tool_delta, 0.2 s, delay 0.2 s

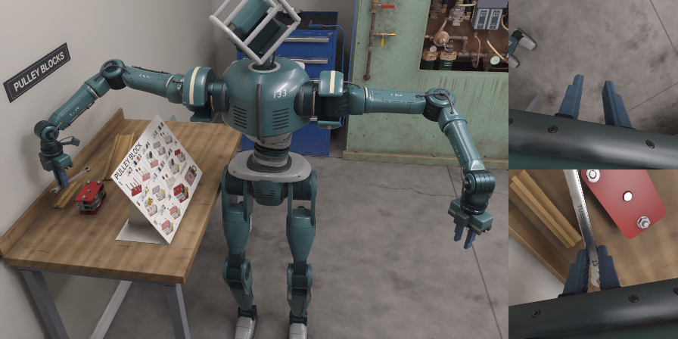R -714 920 1324, -1 100 0, 86 0 -51, 14. L 577 941 996, 0 100 0, 46 0 -89, 26. Base. Camera 1042, -2 56 83, 100 4 0

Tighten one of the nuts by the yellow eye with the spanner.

R537485500499500442486 L500500500 B500500500
